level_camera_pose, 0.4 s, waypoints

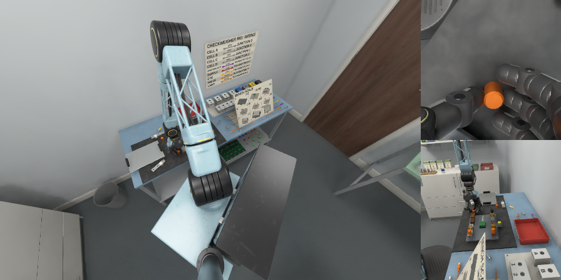R -241 932 545, 0 100 0, -93 0 36, 18, tips 0 -19 175, 30 14 177, 0 23 179, -30 13 177. Base. Camera 967, 0 82 57, 100 0 0
R440733386500600500407500536018t500500500i500500500m500500500r500500500 B500500500

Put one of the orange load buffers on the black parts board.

R440733386500600500407500536022t500498500i500502500m500502500r500502500
